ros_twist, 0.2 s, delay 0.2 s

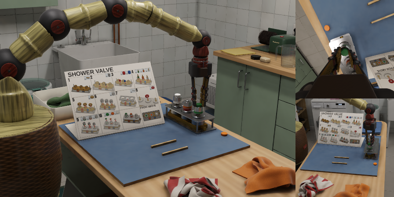R 829 -28 143, 0 0 -100, -98 20 0, 26. Base. Camera -146 -1507 755, 42 85 -32, 90 -44 1

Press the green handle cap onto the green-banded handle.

twist: {linear: {x: 0.000, y: 0.002, z: 0.001}, angular: {x: 0.00, y: 0.00, z: 0.00}}
gripper: {position: 0.041}
cmd_vel: {linear: {x: 0.000, y: 0.000}, angular: {z: 0.00}}
